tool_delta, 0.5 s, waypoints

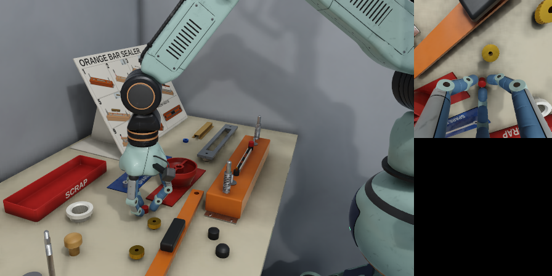R -107 421 617, 1 100 0, -98 1 -19, 20, tips 0 -19 147, 16 8 146, -15 8 146. Base. Camera 437, 3 38 92, 100 -7 0

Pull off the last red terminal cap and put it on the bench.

R499498474500500500502t500500500i501501500m499502501 B500500500
